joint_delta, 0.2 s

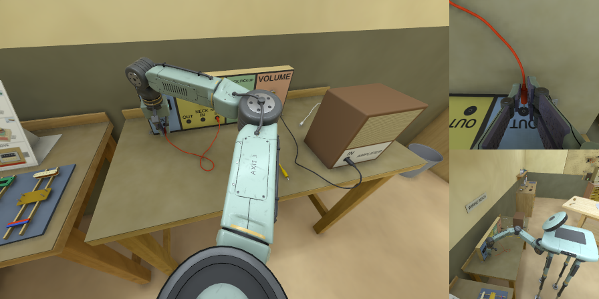R joints 21 106 -86 86 97 -88 53, 784 230 62, 18 4 -98, -21 98 0, 11. Torso joints 606. Base. Head -2 45. Camera 238 -3 478, 71 -2 -70, -3 -100 0

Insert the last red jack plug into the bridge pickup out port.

R500500500500501499500489 B500500500 E500500
